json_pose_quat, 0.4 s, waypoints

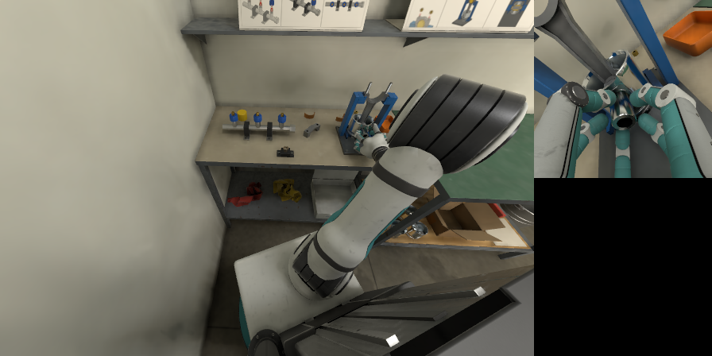R 455 -454 64, 90 -37 -23, -21 9 -97, 38, tips 0 -27 146, 25 -8 146, 16 22 146, -16 22 146, -25 -8 146. Base. Camera 11 160 571, 57 -20 -80, -33 -94 0
{"arm": {"position": [0.455, -0.454, 0.064], "rotation": [0.346, -0.435, 0.652, -0.516], "gripper": 0.038, "thumb": [0.000, -0.027, 0.146], "index": [0.025, -0.008, 0.146], "middle": [0.016, 0.022, 0.146], "ring": [-0.016, 0.022, 0.146], "little": [-0.025, -0.008, 0.146]}, "base": [0.000, 0.000, 0.000]}

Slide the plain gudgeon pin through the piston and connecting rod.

{"arm": {"position": [0.453, -0.453, 0.065], "gripper": 0.040, "thumb": [0.000, -0.028, 0.146], "index": [0.026, -0.009, 0.147], "middle": [0.017, 0.023, 0.146], "ring": [-0.016, 0.023, 0.147], "little": [-0.026, -0.008, 0.146]}}
